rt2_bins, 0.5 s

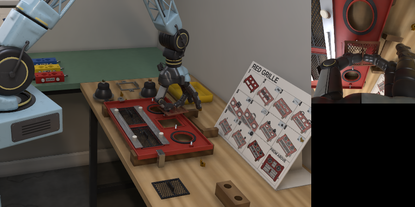R 689 -21 47, 8 -2 -100, 98 -16 8, 0, tips 0 -14 157, 30 99 175, 0 9 160, -30 97 176. Camera -332 -1118 728, 59 70 -41, 78 -62 6

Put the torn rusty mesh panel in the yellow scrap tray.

0 181 166 128 128 127 197 255 128 128 128 128 126 129 128 128 128 128 128 128
